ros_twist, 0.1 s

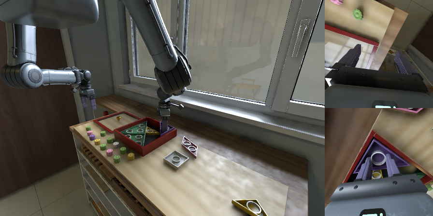R 400 -166 809, 0 0 -100, -82 -58 0, 39. L 270 359 870, 0 0 -100, 0 100 0, 94. Base. Camera -236 -567 1206, 79 51 -35, 55 -84 1

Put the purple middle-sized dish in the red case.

right_twist: {linear: {x: 0.010, y: -0.006, z: -0.066}, angular: {x: 0.00, y: 0.00, z: 0.00}}
right_gripper: {position: 0.029}
left_twist: {linear: {x: 0.000, y: 0.000, z: 0.000}, angular: {x: 0.00, y: 0.00, z: 0.00}}
left_gripper: {position: 0.094}
cmd_vel: {linear: {x: 0.000, y: 0.000}, angular: {z: 0.00}}
